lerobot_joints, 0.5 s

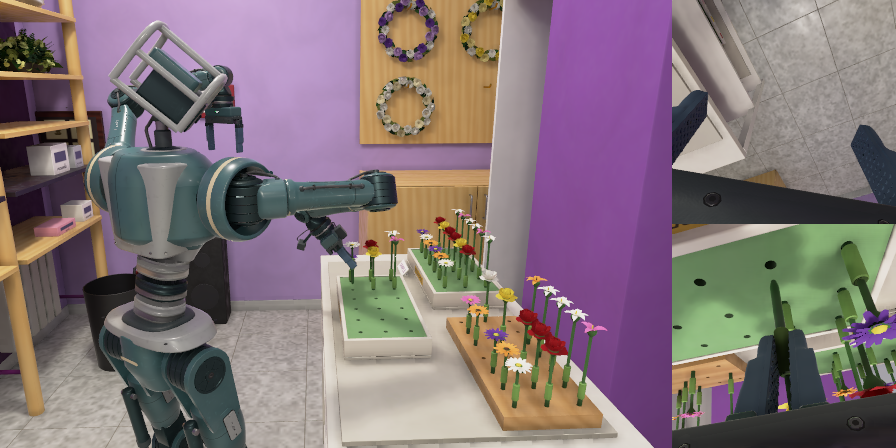R joints 91 40 -110 116 53 -99 134, 456 -244 145, 37 -50 -78, 81 59 0, 10. L joints 139 39 -103 100 130 -102 61, 374 164 464, 0 0 -100, 0 100 0, 110. Torso joints 492. Base. Camera -700 -972 639, 80 54 -26, 56 -83 0
{"right_j1.pos": 90.6, "right_j2.pos": 39.8, "right_j3.pos": -110.1, "right_j4.pos": 116.4, "right_j5.pos": 53.3, "right_j6.pos": -98.9, "right_j7.pos": 133.8, "right_grip.pos": 9, "left_j1.pos": 139.2, "left_j2.pos": 39.2, "left_j3.pos": -103.0, "left_j4.pos": 99.8, "left_j5.pos": 130.4, "left_j6.pos": -102.4, "left_j7.pos": 60.7, "left_grip.pos": 100, "t1.pos": 492.1, "forward.pos": 0.0, "left.pos": 0.0, "turn_left.pos": 0.0}

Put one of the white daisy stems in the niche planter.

{"right_j1.pos": 87.3, "right_j2.pos": 39.1, "right_j3.pos": -111.4, "right_j4.pos": 114.5, "right_j5.pos": 50.1, "right_j6.pos": -97.1, "right_j7.pos": 134.9, "right_grip.pos": 0, "left_j1.pos": 139.2, "left_j2.pos": 39.2, "left_j3.pos": -103.0, "left_j4.pos": 99.8, "left_j5.pos": 130.4, "left_j6.pos": -102.4, "left_j7.pos": 60.7, "left_grip.pos": 100, "t1.pos": 492.0, "forward.pos": 0.0, "left.pos": 0.0, "turn_left.pos": 0.0}
